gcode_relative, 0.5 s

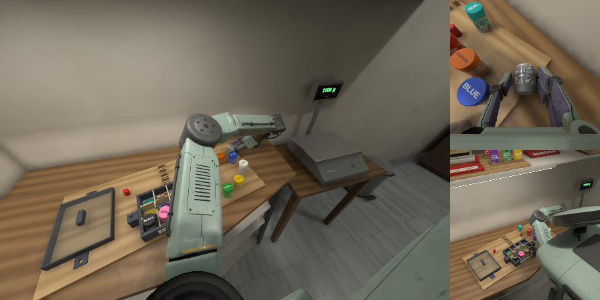R 759 -350 863, 53 46 -71, 66 -76 0, 49. Base. Camera 233 -38 1355, 69 -34 -64, -44 -90 0

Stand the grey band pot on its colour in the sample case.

G91 G1 X0.1 Y0.1 Z-0.7 A0.0 B0.0 C0.0 S30.6
